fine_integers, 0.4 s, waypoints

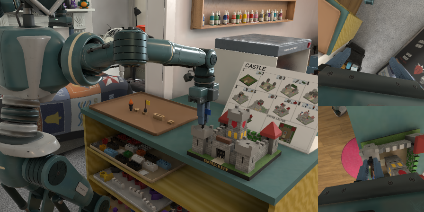R 142 -608 934, 0 -5 -100, 94 -35 1, 15. L 478 233 1102, 0 0 -100, 0 100 0, 110. Base. Camera -820 -830 1322, 88 35 -33, 38 -93 2
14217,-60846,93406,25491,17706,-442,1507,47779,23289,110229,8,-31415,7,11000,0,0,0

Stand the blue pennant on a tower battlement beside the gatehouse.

14263,-60680,92846,25525,17713,-316,973,47778,23290,110226,9,-31414,8,11000,-19,-5,0
